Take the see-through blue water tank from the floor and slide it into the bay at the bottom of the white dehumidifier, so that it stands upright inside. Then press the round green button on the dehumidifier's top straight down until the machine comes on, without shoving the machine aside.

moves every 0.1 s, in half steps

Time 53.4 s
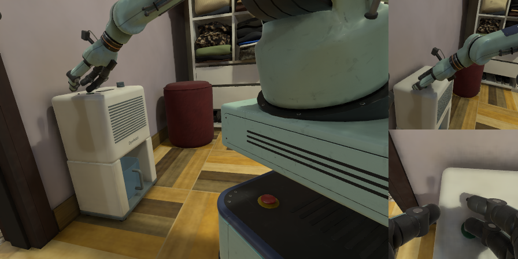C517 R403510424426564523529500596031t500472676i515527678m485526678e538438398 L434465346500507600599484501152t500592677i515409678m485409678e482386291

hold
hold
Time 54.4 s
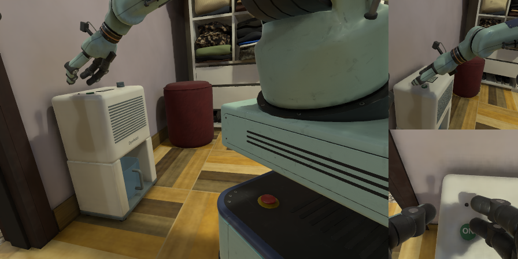C517 R404502423427564522529500596046t500465677i515533678m485534678e541433399 L434465346500507600599484501152t500592677i515409678m485409678e482386291

R541416489t500489500i500512500m500510500
R546420488t500488500i500512500m500510500
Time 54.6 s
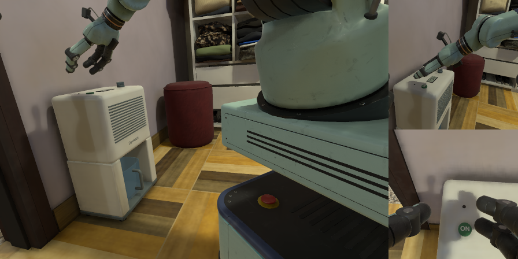C517 R409493422426564522529500596059t500459677i515540678m485540678e545424399 L434465346500507600599484501152t500592677i515409678m485409678e481386291

R539434489t500488500i500512500m500511500e538438494
R529450490t500488500i500512500m500512500e528456495
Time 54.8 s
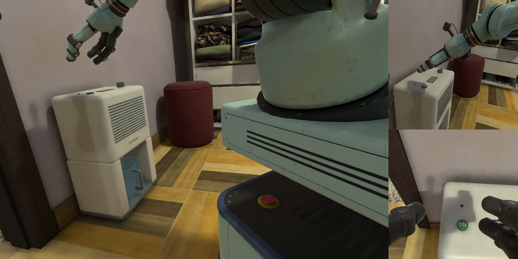C517 R413486421426564523529500596073t500452677i515547678m485546678e549417399 L434465346500507600599484501152t500592677i515409678m485409678e481387291

R517474495t500488500i500512500m500512500e517476498
R507488499t500488500i500512500m500512500
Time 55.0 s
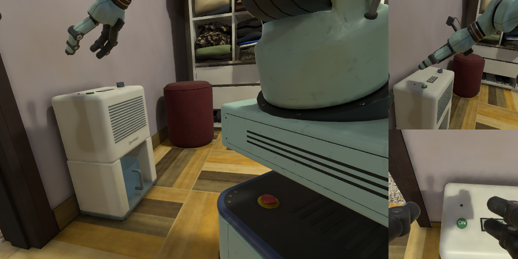C517 R415483420426564522529500596087t500444677i515554678m485554678e551414398 L434465346500507600599484501152t500592677i515409678m485409678e482386291

Rt500489500i500512500m500512500
Rt500489500i500512500m500512500
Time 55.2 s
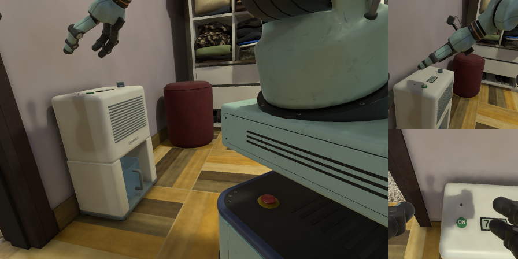C517 R415482420427564522529500596101t500437677i515561679m485561678e552414398 L434465346500507600599484501152t500592677i515409678m485409678e482386291

Rt500489500i500511500m500512500
Rt500488500i500511499m500512500
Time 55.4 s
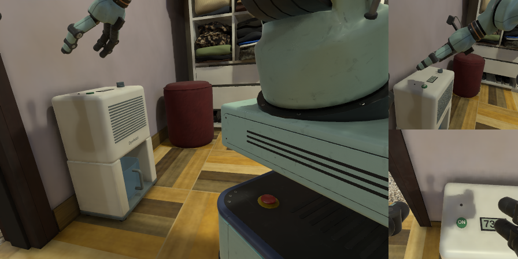C517 R415482420427564522529500596115t500431677i515568679m485568678e552414398 L434465346500507600599484501152t500592677i515409678m485409678e482386291

Rt500489500i500511499m500511500
Rt500489500i500512500m500511500
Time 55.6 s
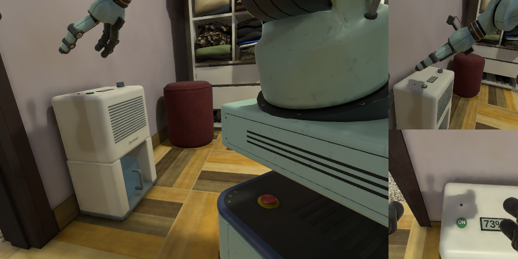C517 R415482420427564522529500596129t500423677i515575678m485575678e552414398 L434465346500507600599484501152t500592677i515409678m485409678e482386291

Rt500489500i500511500m500511500
Rt500488500i500511500m500508501
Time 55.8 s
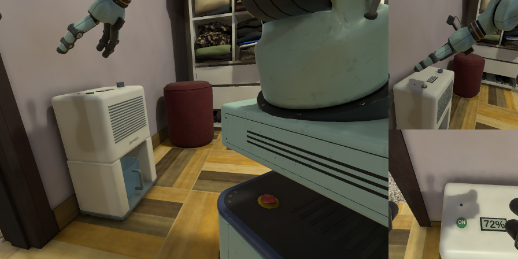C517 R415482420427564522529500596144t500417677i515583678m485583678e552414398 L434465346500507600599484501152t500592677i515409678m485409678e482386291

Rt500493500i500508500m500507500
Rt500496500m500505500
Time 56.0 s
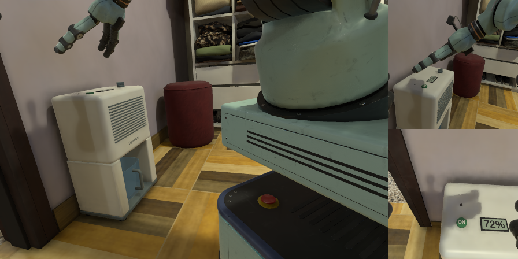C517 R415482420427564522529500596152t500409677i515589678m485588678e552414398 L434465346500507600599484501152t500592677i515409678m485409678e482386291

hold
Rt500499500m500501500
hold
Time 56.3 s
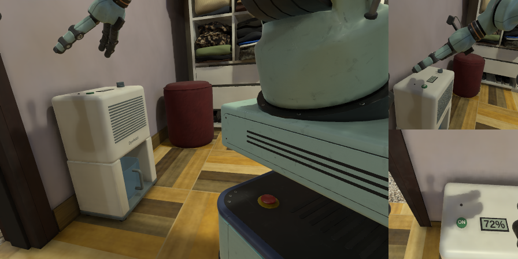C517 R415482420427564522529500596152t500408677i515591678m485591678e552414398 L434465346500507600599484501152t500592677i515409678m485409678e482386291

hold
hold
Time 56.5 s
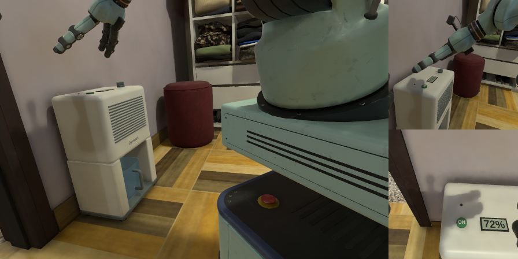C517 R415482420427564522529500596152t500408677i515591678m485591678e552414398 L434465346500507600599484501152t500592677i515409678m485409678e482386291

hold
hold
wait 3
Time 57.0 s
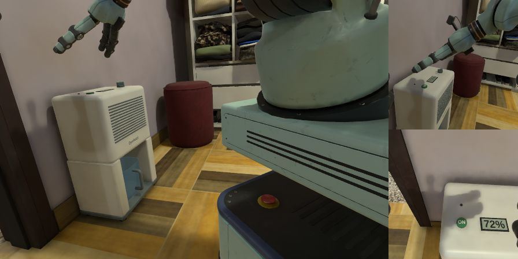C517 R415482420427564522529500596152t500408677i515591678m485590678e552414398 L434465346500507600599484501152t500592677i515409678m485409678e482386291

hold
hold
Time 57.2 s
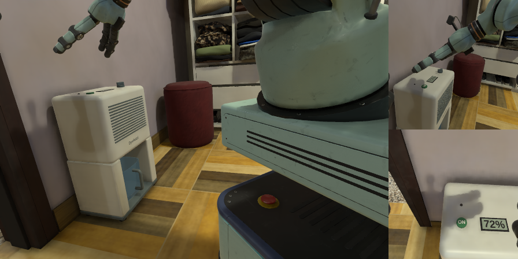C517 R415482420427564522529500596152t500408677i515591678m485590678e552414398 L434465346500507600599484501152t500592677i515409678m485409678e482386291

hold
hold
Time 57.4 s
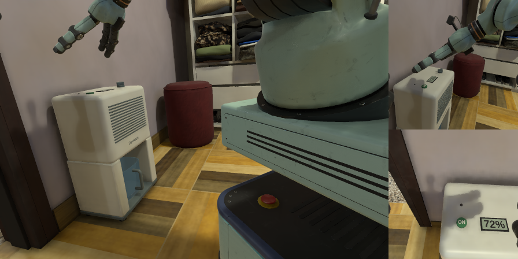C517 R415482420427564522529500596152t500408677i515591678m485590678e552414398 L434465346500507600599484501152t500592677i515409678m485409678e482386291

done
